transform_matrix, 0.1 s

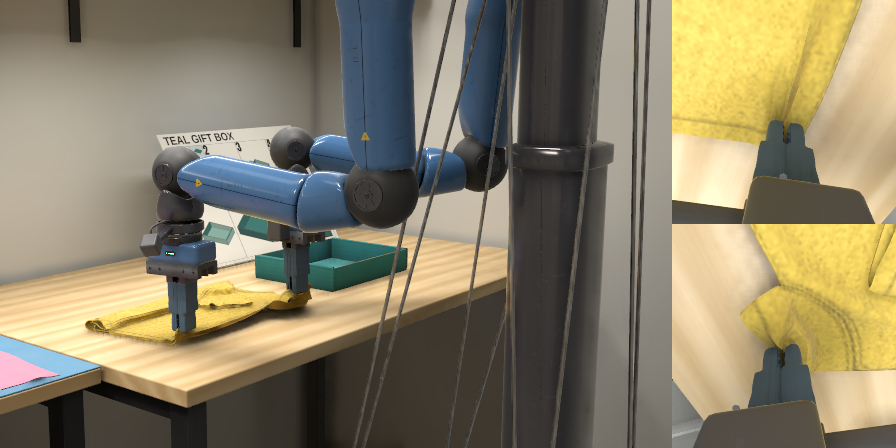R 316 14 50, -5 2 -100, 96 -28 -5, 4. L 359 249 33, -2 0 -100, -100 -5 2, 3. Base. Camera -564 1299 414, 52 -84 -17, -85 -53 0
right matrix: 0.280 0.959 -0.051 0.316 0.960 -0.279 0.020 0.014 0.005 -0.054 -0.999 0.050; gripper: 0.004
left matrix: 0.050 -0.999 -0.020 0.359 -0.999 -0.050 0.001 0.249 -0.002 0.020 -1.000 0.033; gripper: 0.003
base: 0.000 0.000 0.000

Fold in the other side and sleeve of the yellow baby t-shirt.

right matrix: 0.212 0.975 -0.072 0.329 0.977 -0.212 0.013 0.014 -0.002 -0.073 -0.997 0.060; gripper: 0.006
left matrix: 0.050 -0.998 -0.040 0.366 -0.999 -0.050 -0.001 0.249 -0.001 0.040 -0.999 0.037; gripper: 0.005
